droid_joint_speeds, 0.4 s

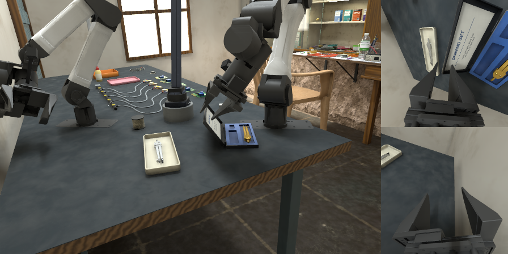R joints -46 -34 158 34 30 85, 286 -288 122, 75 48 -46, 66 -61 44, 75. L joints 23 -29 143 42 61 36, 197 127 85, 14 -59 -80, -7 80 -60, 30. Camera 815 213 298, -91 -20 -37, -18 98 -7

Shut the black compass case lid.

[0.00, 0.00, 0.00, 0.00, 0.00, 0.00, 0.00, 0.47, 0.33, -0.41, 0.36, 0.65, 0.28, 0.60]
